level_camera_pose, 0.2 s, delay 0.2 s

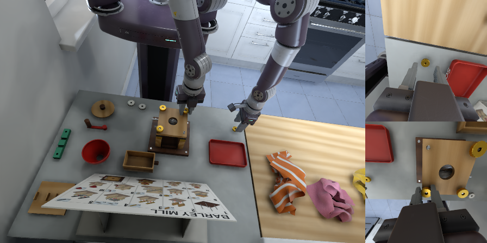R 98 574 437, 0 100 0, -98 0 -17, 25. L 359 665 452, 0 100 0, -5 0 -100, 44. Base. Camera 716, 12 83 55, 99 -15 0
R525644359500600500402500483025 L590666363500600500495500400044 B500500500

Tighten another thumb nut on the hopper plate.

R525644359500600499423500564000
